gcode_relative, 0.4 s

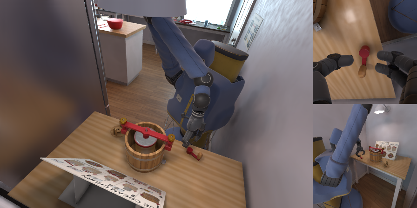R 351 300 72, 10 18 -98, -96 -24 -14, 46, tips 0 -35 158, 15 34 160, -15 33 160. Base. Camera 810 577 738, -44 -62 -65, -85 52 8

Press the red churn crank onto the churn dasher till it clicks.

G91 G1 X2.2 Y7.5 Z-14.7 A-4.1 B3.5 C-0.1 S46.3
